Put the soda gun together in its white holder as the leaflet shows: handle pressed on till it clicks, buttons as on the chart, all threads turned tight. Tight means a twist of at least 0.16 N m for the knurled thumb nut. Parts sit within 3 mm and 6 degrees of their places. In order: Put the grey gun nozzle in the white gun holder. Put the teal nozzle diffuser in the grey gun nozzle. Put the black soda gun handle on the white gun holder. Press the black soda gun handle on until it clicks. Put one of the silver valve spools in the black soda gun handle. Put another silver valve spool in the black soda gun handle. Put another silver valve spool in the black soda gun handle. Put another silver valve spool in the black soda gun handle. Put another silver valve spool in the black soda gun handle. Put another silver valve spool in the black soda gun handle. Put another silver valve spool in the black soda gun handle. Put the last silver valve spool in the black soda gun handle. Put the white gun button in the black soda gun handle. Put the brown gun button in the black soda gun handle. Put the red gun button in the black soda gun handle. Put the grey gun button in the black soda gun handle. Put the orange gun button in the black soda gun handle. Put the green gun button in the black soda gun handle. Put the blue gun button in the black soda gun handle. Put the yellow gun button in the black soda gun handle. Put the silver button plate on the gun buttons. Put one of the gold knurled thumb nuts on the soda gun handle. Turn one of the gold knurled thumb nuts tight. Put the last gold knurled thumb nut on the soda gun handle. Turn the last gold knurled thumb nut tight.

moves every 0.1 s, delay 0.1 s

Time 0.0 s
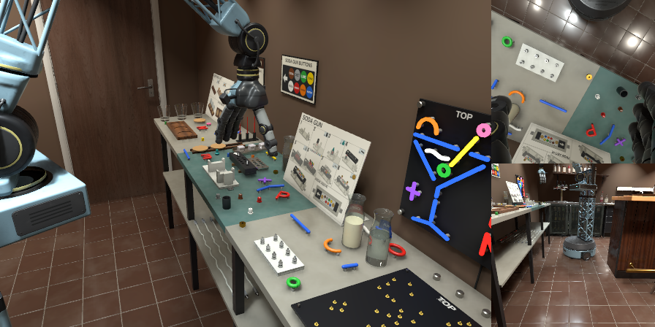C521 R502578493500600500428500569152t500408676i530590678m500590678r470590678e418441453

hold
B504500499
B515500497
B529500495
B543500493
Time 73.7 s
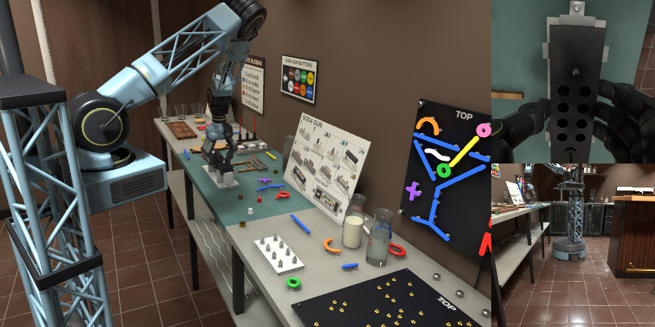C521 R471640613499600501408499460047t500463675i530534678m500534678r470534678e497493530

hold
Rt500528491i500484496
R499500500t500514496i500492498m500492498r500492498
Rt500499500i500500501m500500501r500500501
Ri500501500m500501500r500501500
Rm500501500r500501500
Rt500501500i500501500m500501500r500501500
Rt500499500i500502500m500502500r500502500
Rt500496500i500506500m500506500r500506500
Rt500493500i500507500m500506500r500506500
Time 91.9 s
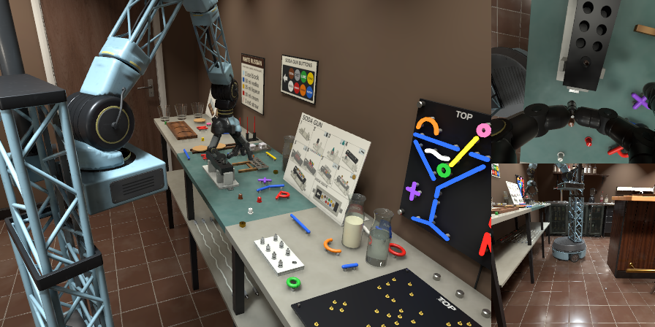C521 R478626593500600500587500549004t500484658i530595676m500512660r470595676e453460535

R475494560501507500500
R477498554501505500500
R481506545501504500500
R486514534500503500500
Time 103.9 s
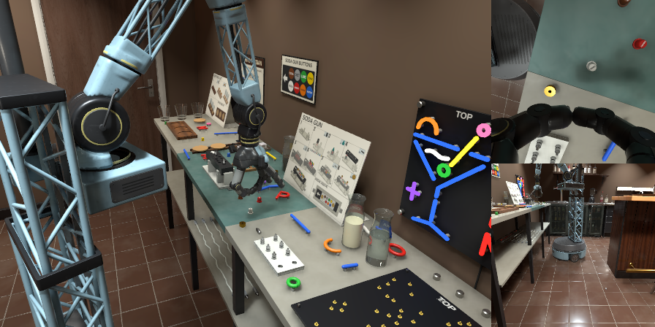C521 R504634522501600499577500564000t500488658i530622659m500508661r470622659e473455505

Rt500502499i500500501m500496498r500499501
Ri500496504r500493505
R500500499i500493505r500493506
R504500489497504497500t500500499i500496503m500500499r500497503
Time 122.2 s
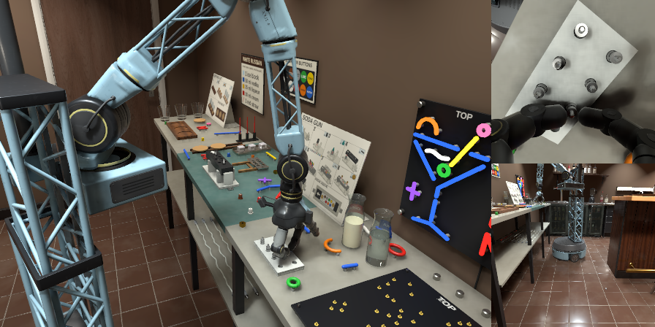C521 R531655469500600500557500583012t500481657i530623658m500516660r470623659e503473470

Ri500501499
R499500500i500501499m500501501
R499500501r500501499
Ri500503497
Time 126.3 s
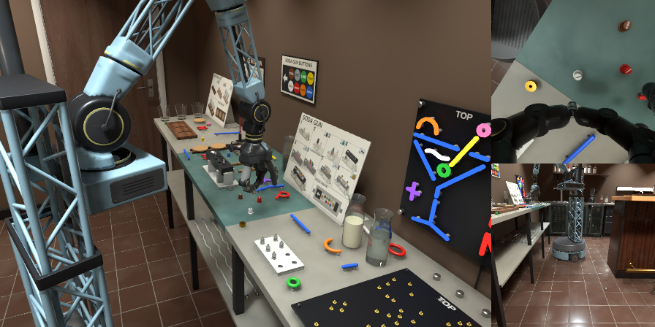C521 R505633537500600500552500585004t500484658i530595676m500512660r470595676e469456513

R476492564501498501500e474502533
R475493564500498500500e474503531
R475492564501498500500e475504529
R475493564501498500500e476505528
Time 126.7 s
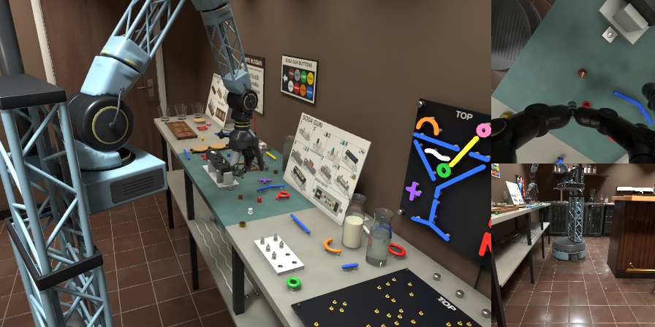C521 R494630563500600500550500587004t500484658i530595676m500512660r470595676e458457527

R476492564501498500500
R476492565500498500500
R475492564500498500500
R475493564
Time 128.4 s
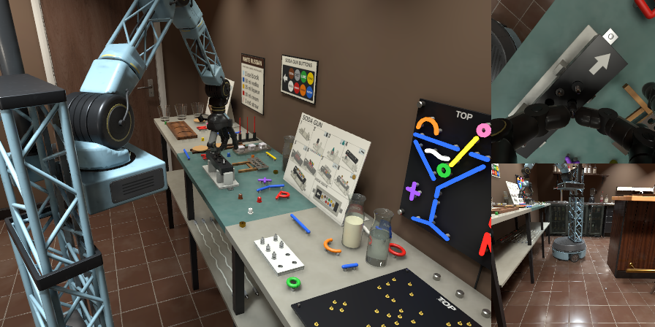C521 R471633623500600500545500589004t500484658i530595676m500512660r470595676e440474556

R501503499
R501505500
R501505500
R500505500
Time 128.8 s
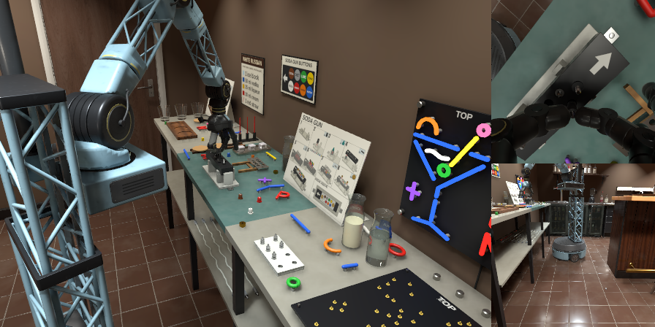C521 R472634623500600500545500589004t500484658i530595676m500512660r470595676e441475557

R500505499
R500505500
R500505500
R500505500
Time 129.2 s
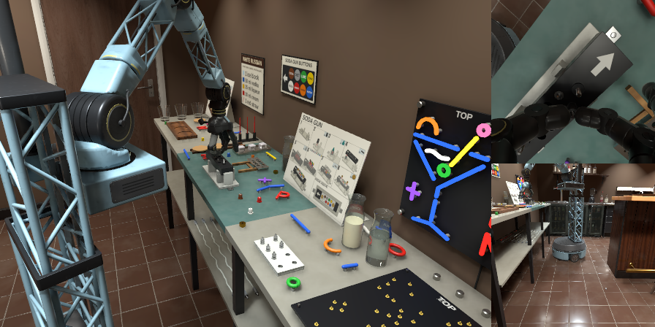C521 R472636623500600500545500589004t500484658i530595676m500512660r470595676e441476558

R500505500
R501504500
hold
hold
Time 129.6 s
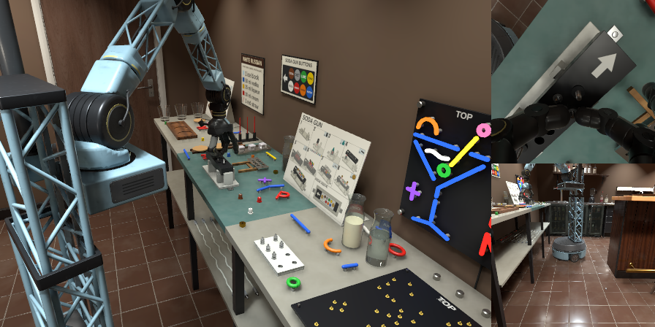C521 R472638623500600500545500589004t500484658i530595676m500512660r470595676e442477559

hold
hold
Rt500503499m500495498
Rt500501499m500498499
Rt500499500m500501500
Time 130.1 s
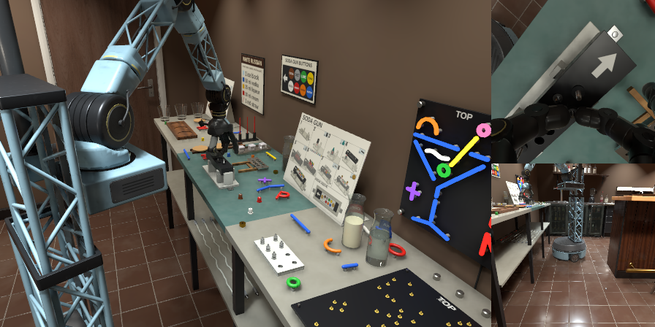C521 R472638623500600500545500589004t500484658i530595676m500512660r470595676e442477559

hold
Rt500499500m500502500
Rt500497500i500511494m500504500r500511494
Ri500517491m500504500r500519489
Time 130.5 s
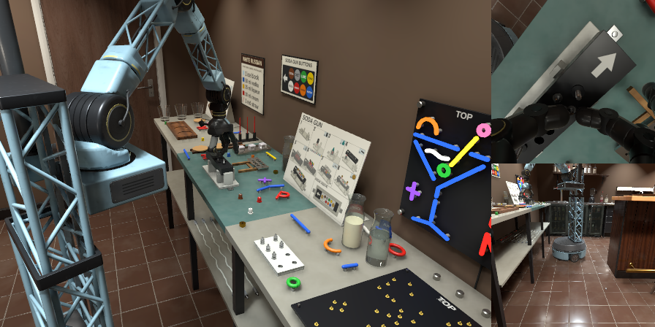C521 R472638623500600500545500589007t500483658i530596675m500514660r470597675e442477559

Ri500517491r500520488
Ri500516490r500518488
Ri500514490r500512491
Ri500511491r500508494
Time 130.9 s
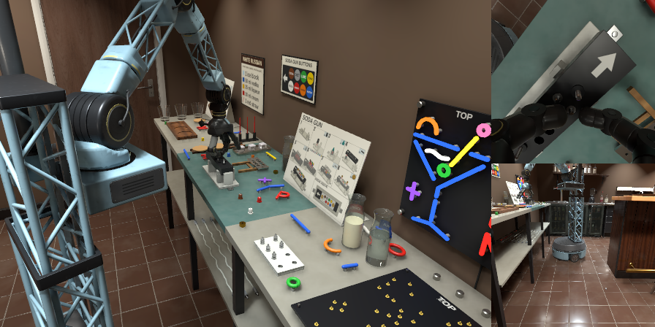C521 R472638623500600500545500589012t500481658i530618663m500517660r470620661e442477559

Rr500505496
Ri500503497
Ri500503497
Ri500504496
R500499499t500499500
R501490495
R503479490500501500500
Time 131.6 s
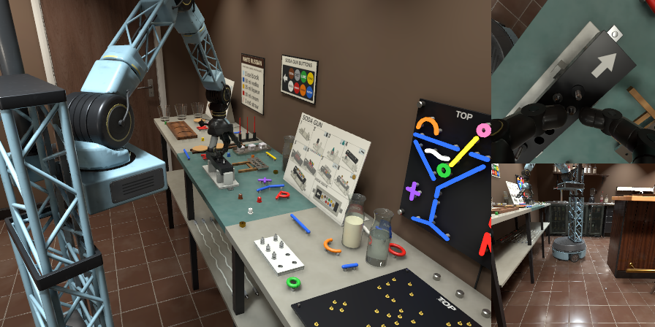C521 R472638623500600500545500589013t500481658i530622660m500517660r470625657e442476558

R508477478500504500500
R513483466500508500500
R519493453500512500500
R522499444500514501500
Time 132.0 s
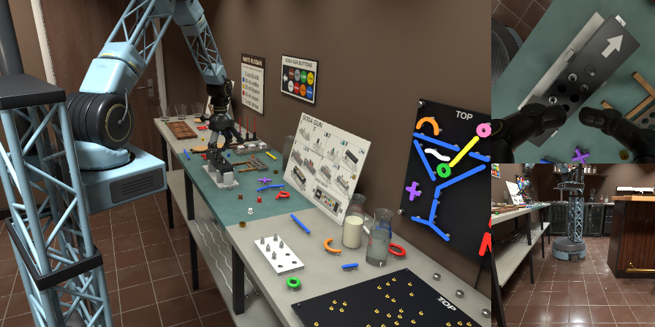C521 R476630613501600501552499585013t500480658i530622660m500517660r470625657e443468549

R523503439499517501500
R524504437499519500500m500501500
R523504437499520500500
R523504437500520500500
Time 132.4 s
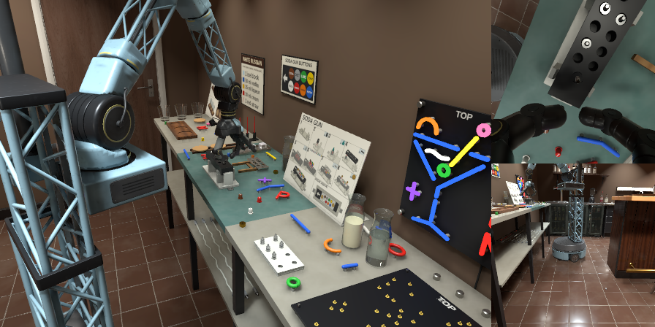C521 R485631588500600501572499570014t500480658i530622660m500517660r470625657e449462540

R524504437500521500500
R525505437499521500500
R524504437499522500500
R524504437499522500500
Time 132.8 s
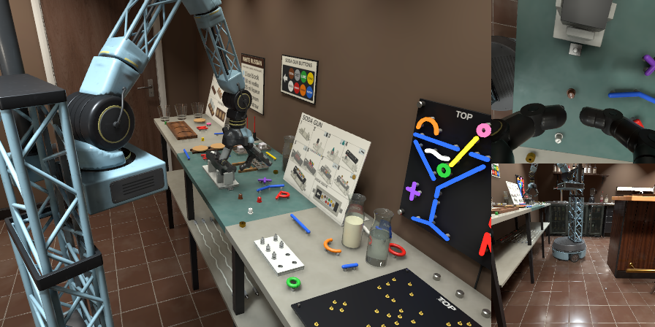C521 R495633562501600501589499545014t500480658i530622660m500518661r470625657e457459530

R524504437500522501500
R524504437500522500500
R524504437499522500500
R523504437499521500500
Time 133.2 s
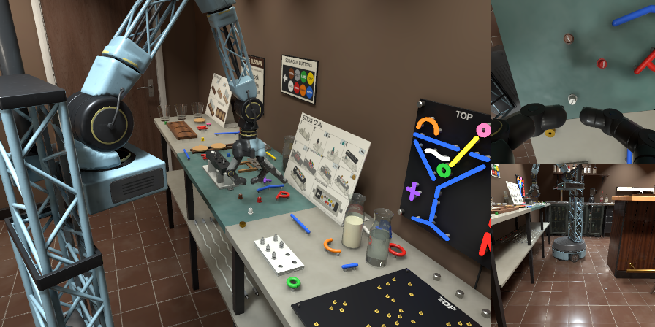C521 R505634536500600501599499514014t500480658i530622660m500518661r470625657e468457518

R523504437499520500500
R524504436500519500500
R524504438500518500500e523503468
R523506440500516500500
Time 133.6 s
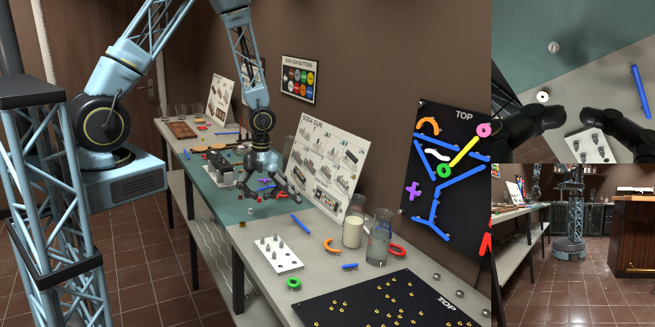C521 R515636510500600501599500486014t500480658i530622660m500518661r470625657e478458503

R519510447499513500500
R516515456499511500500
R511519471
R506520485500503499500
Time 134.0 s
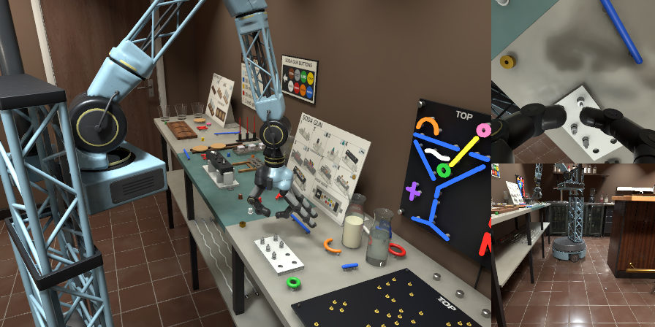C521 R523641490500600500595500468014t500480658i530622660m500518661r470625657e489462493

R502514494
R500506498
hold
hold
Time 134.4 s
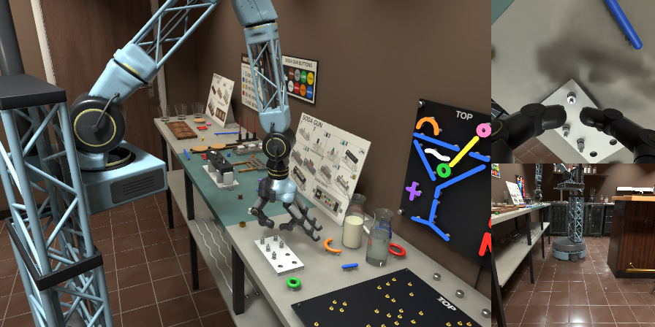C521 R524646487500600500594500467014t500480658i530622660m500518661r470625657e492465490

R500509501
R500519501
R501522500
R501518500
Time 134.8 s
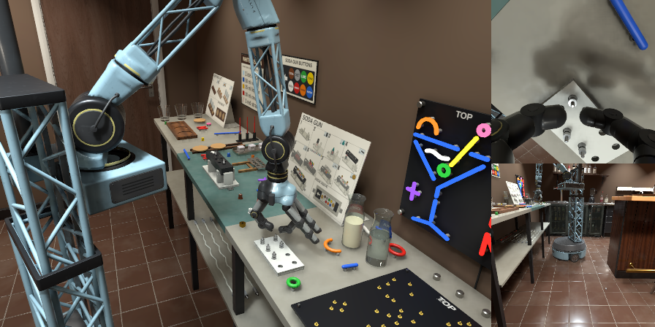C521 R524651487500600500594500467014t500480658i530622660m500518661r470625657e497470490

R500510500500500500500
hold
hold
hold
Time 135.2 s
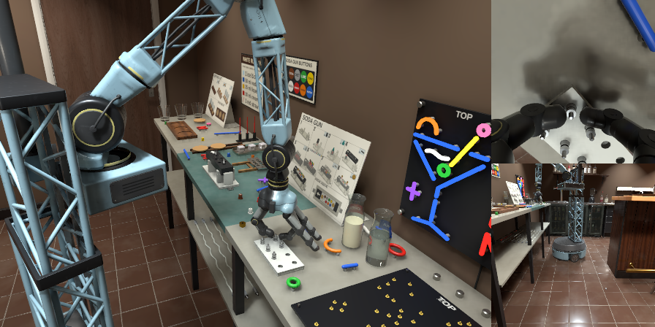C521 R524654487500600500594500467014t500480658i530622660m500518661r470625657e500472489

Rt500502500i500503497m500498499
Rt500505500m500494499
hold
Rt500504500m500495500
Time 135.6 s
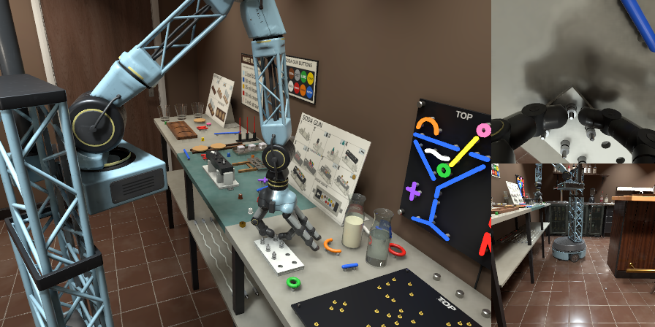C521 R524654487500600500594500467007t500483658i530621660m500514660r470625657e500472489

Rt500499500m500500501
Rt500500499i500503497m500497498r500499501
Rt500501498i500499501m500496497r500495504
Ri500496503r500492506
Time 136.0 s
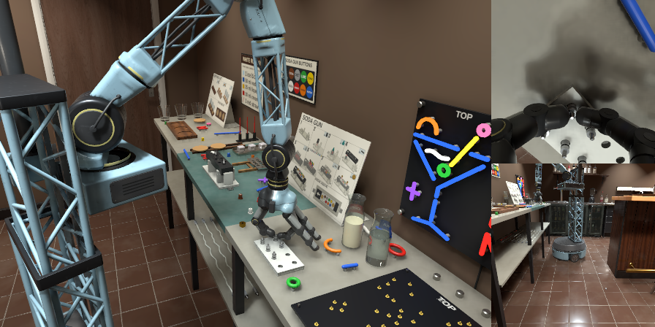C521 R524654487500600500594500467005t500484657i530620661m500512659r470623658e500472489

Rt500503499i500495504m500496499r500492506
Ri500495504r500492506
Ri500492505r500492506
Ri500493505m500495498r500492505
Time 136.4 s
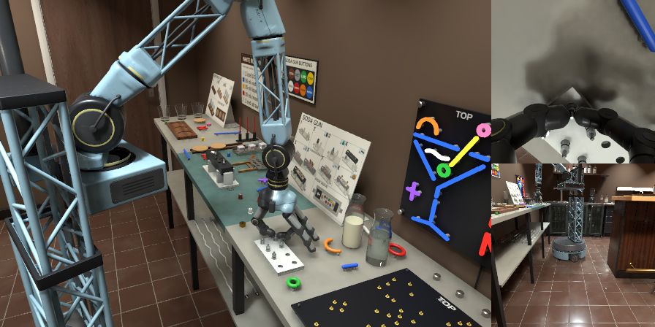C521 R524654487500600500594500467005t500484657i530614666m500512659r470613666e499472489

R500496500t500504499i500494504r500492505
R500492500i500492505r500492505
R500487500i500494503r500492505
R500486500i500495503m500494497r500492505
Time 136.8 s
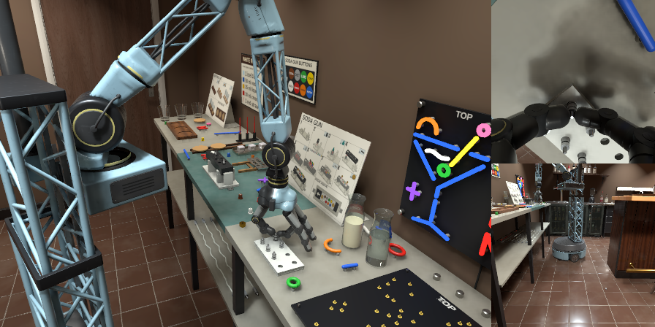C521 R524651487500600500594500467004t500484658i530604672m500512660r470603672e497469490

R500491499i500496502r500494503
Ri500495502
R500500500
Ri500497501r500497501
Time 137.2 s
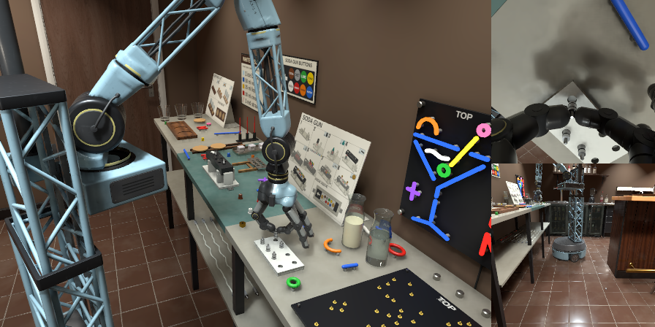C521 R524649487500600500594500467004t500484658i530598675m500512660r470597675e495468490

R499498502i500496502
R493493509500499500500
R485488518500498500500
R475487530500496500500
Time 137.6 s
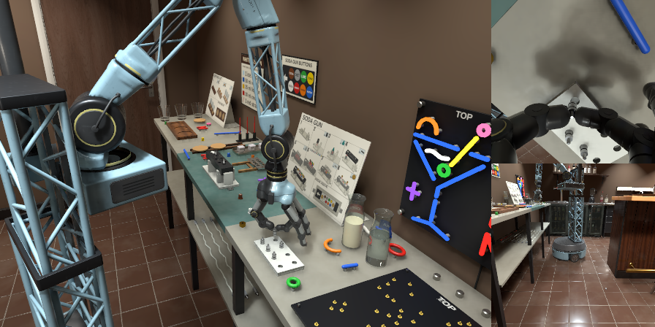C521 R521646491500600500595500468004t500484658i530595676m500512660r470595676e492465493

R468489539500494500500
R463492547499492500500
R461492553500491500500
R461492557500490501500e468491536
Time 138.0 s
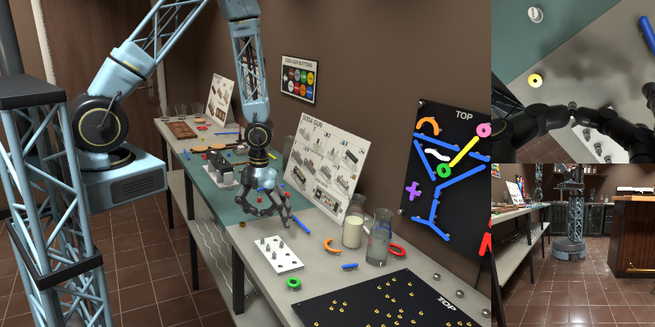C521 R506643509501600500598499478004t500484658i530595677m500512660r470595676e481460506

R465491558500489501500e468492533
R469491560500488500500e469494531
R471491562500488500500e472495527
R473491561500489501500e472497525
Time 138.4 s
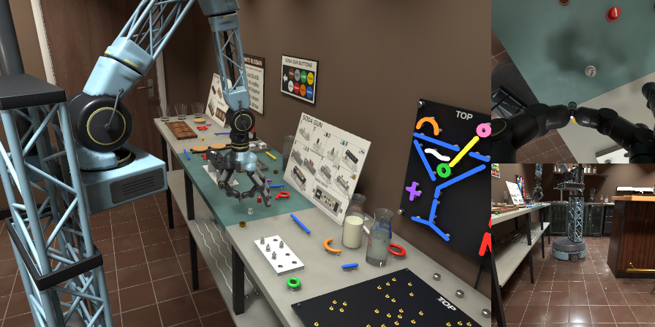C521 R493639533501600500600499494004t500484658i530595677m500512660r470595676e467458519

R474491560500489501500
R474492560501488500500
R474492562501488500500
R474491562501488500500
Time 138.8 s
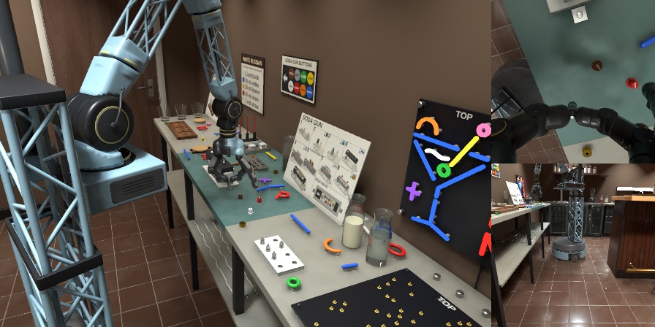C521 R482635558501600500599499511004t500484658i530594677m500512660r470595676e454458530

R476491563500489500500
R478491564500489500500
R481492565501489501500
R486492565501490501500
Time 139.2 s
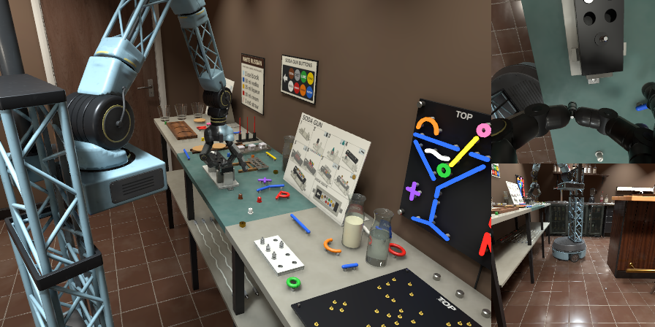C521 R473632585500600500596500527004t500484658i530594677m500512660r470595676e443460540

R490492564501491500500
R492494559501492500500
R493498550501494500500
R496504536500496500500
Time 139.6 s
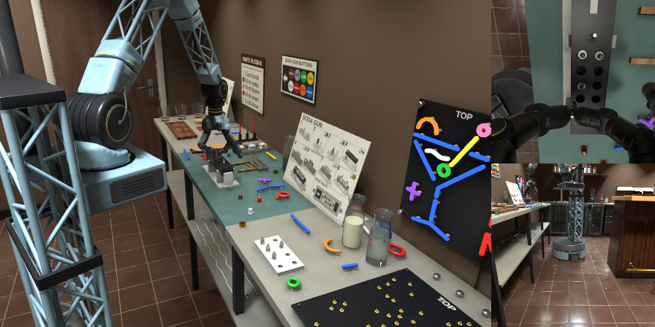C521 R469630609500600500593500537004t500484658i530594677m500512660r470595676e439466549

R498509524
R499509512
R500504504
hold
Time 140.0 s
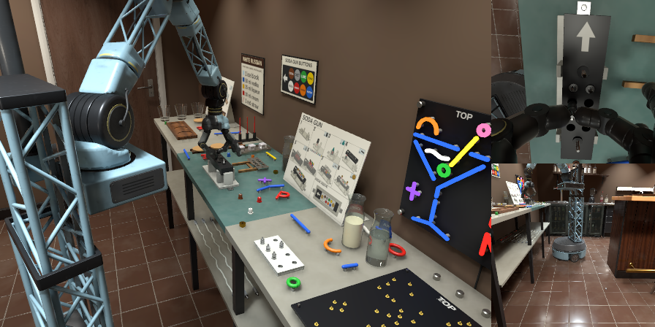C521 R468633616500600499592500539004t500484658i530594677m500512660r470595676e438471554

R500499499501500500500
R500500500
R500502499
R500504499
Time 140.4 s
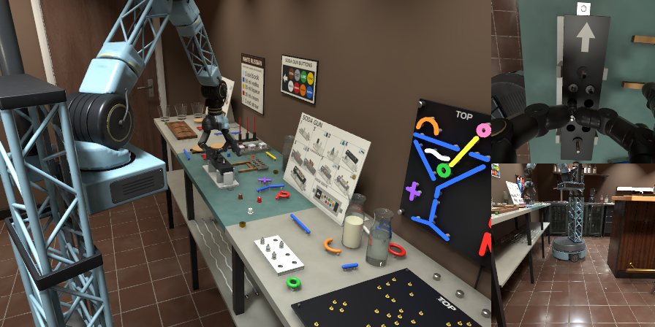C521 R468633616500600500592500539004t500484658i530594677m500512660r470595676e439471553

R501505499
R501505500
R500505500
R500505500
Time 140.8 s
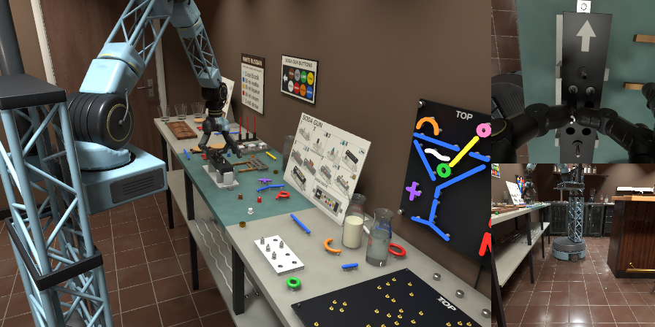C521 R468635616500600500592500539004t500484658i530594677m500512660r470595676e439472554

R500505500
R500504499
R500504499
R500505499
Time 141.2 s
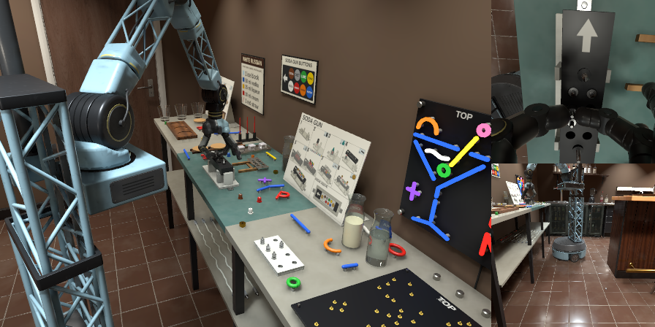C521 R468637616500600500592500539004t500484658i530594677m500512660r470595676e440473555

hold
hold
hold
hold
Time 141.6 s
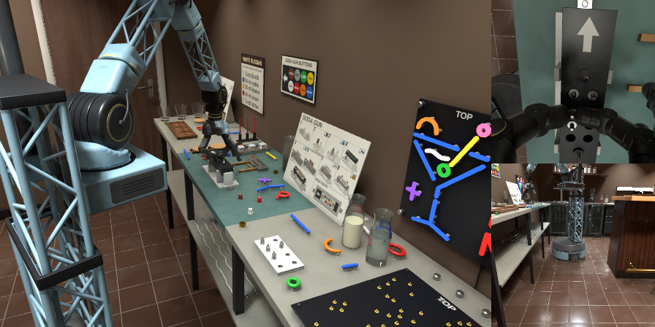C521 R468638615500600500592500539004t500484658i530594677m500512660r470595676e440474556

hold
R500500500t500502499m500497499
Rt500501500m500499500
Rt500499500m500501500
hold
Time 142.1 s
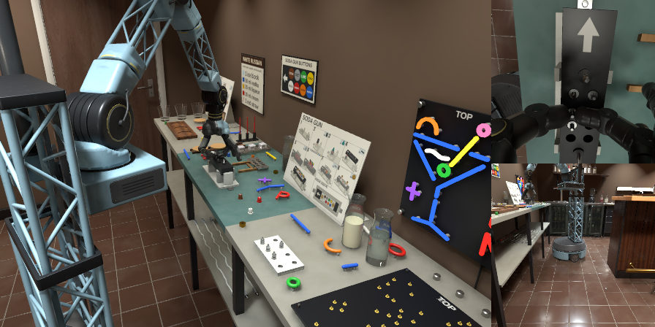C521 R468638616500600500592500539004t500484658i530594677m500512660r470595676e440474556

Rt500498500m500502500
Rt500496500i500513493m500504500r500512494
Rt500497500i500519490m500504500r500517491
Ri500523485r500520488
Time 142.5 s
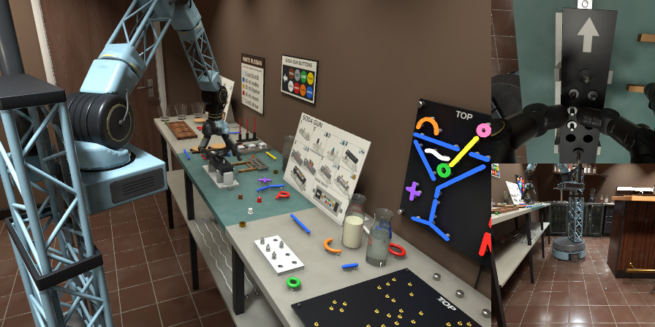C521 R468638616500600500592500539011t500481658i530605671m500516660r470604672e440474556

Rr500516489
Ri500510492r500513490
Ri500509493r500509493
hold
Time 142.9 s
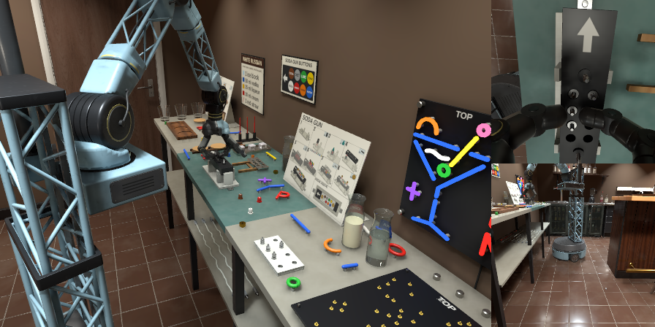C521 R468638616500600500592500539013t500481658i530621660m500517660r470623658e440474556

Ri500505495r500503498
hold
hold
R502488495500499500500m500501500
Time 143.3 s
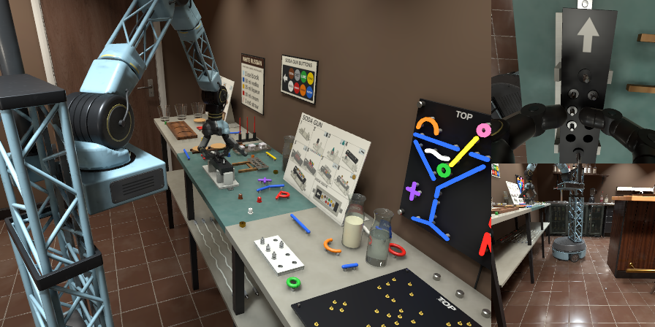C521 R468638615500600500592500539013t500481658i530624657m500517660r470623658e440474556

R505477489500498500500
R511476476500496500500r500502498
R515484463500493500500
R521494451500489500500
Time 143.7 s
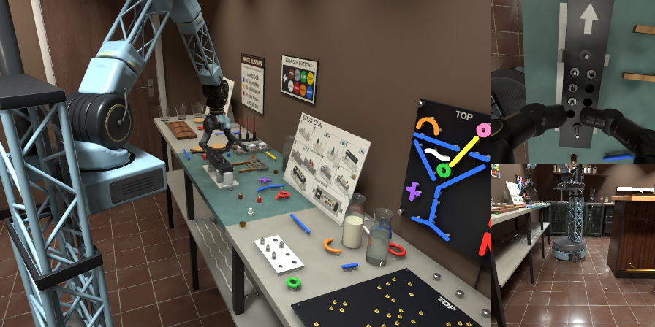C521 R472630607500600500590499544014t500481658i530624657m500518660r470623659e442466547

R524500443500486500500
R526503438499484500500
R527504437499482500500
R527504436499481500500
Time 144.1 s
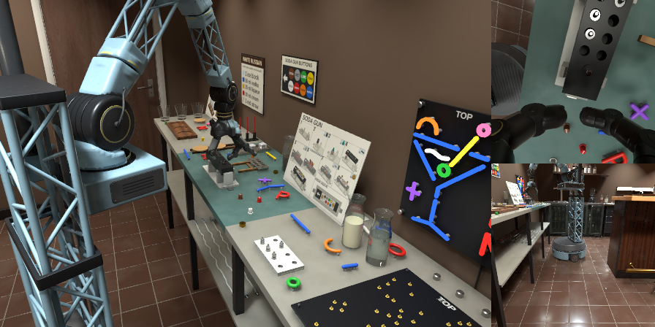C521 R482631582501600501577499564014t500481658i530625657m500518660r470623659e453460535

R527504437500481500500
R526504439500482500500
R525504441499482500500
R524504443499482500500
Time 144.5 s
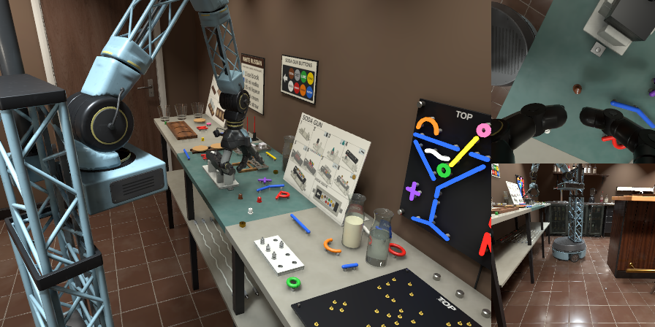C521 R493632557501600501557499582014t500481658i530625657m500518660r470623659e465457520

R523504444499482500500
R524504445500483500500
R523503446500483500500
R523503447499483500500
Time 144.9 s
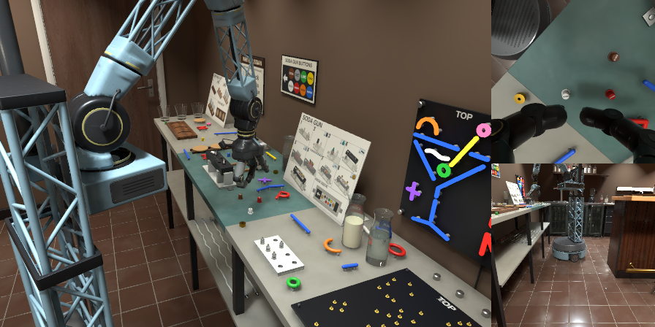C521 R503634535500600501534499594014t500481658i530625657m500518660r470623659e476456504

R522503448499483500500e517501467
R522504448499484500500e514501471
R523504445500484500500e512501473
R524504441500484500500e512502472
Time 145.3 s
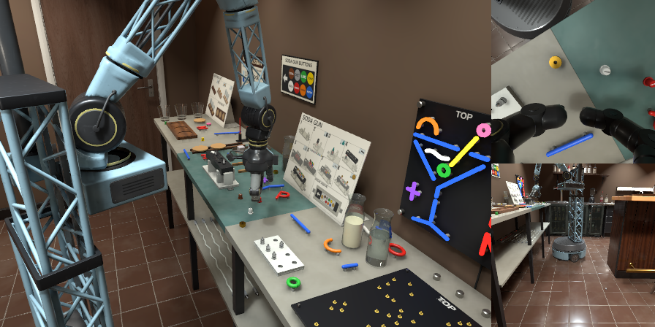C521 R512635513500600501510499599014t500481658i530625657m500518660r470623659e482457490

R525504439499484500500e512503470
R526505438499484500500e512505470
R524508444500486499500e514508471
R521512452500489499500e517511472
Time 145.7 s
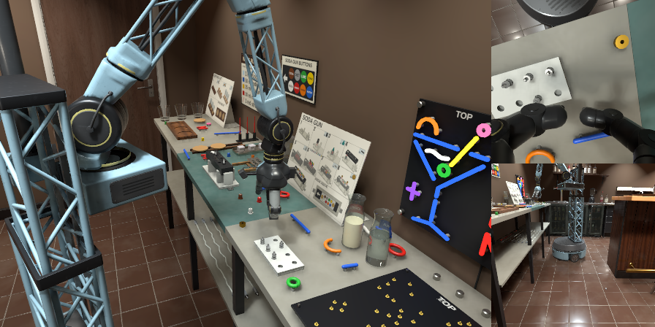C521 R523638488499600501488499599014t500481658i530625657m500518660r470623659e488459477

R514518466499493499500e520515479
R508522480499497500500e520517490
R504517492
hold
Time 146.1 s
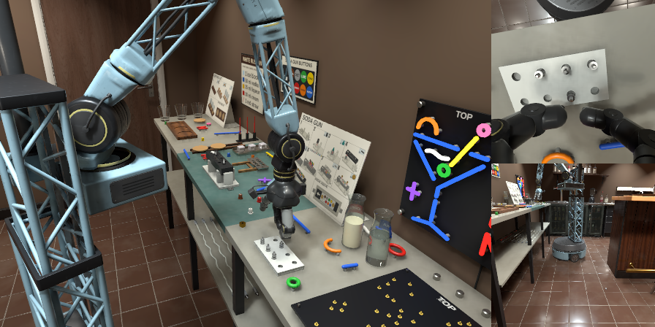C521 R527645478499600501482499598014t500481658i530625657m500518660r470623659e496465470

R500501500
hold
hold
R499506501
